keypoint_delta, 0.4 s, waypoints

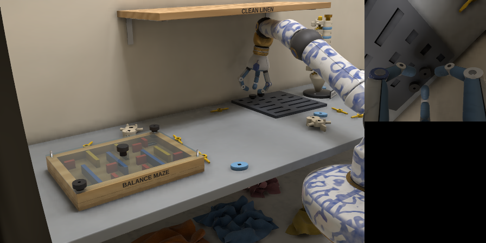R 272 387 1526, -15 99 4, -68 -13 72, 42, tips 0 -29 133, 25 14 133, -25 14 132. Base. Camera 433, -1 32 95, 100 3 0

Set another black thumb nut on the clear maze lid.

R490501502518500516522504508t500499499i500500500m500501500 B500500500
